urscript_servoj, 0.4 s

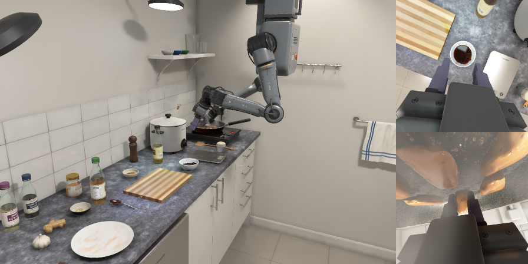R joints 23 33 -47 61 -6 -23 -117, 612 -331 92, 68 0 -73, 8 99 8, 23. L joints -21 -1 16 130 -42 -83 42, 368 301 267, 41 10 -91, 24 -97 0, 46. Torso joints 772. Base. Camera -353 1788 708, 41 -87 -28, -90 -43 1
servoj([0.3947, 0.5720, -0.8214, 1.0589, -0.1020, -0.3968, -2.0340]) # right
rq_move(193) # right
servoj([-0.3642, -0.0186, 0.2828, 2.2636, -0.7366, -1.4416, 0.7356]) # left
rq_move(129) # left
set_torso([0.772])
set_base([0.000, 0.000, 0.0000])

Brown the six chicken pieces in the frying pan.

servoj([0.3985, 0.5729, -0.8195, 1.0592, -0.1218, -0.4078, -2.0286]) # right
rq_move(196) # right
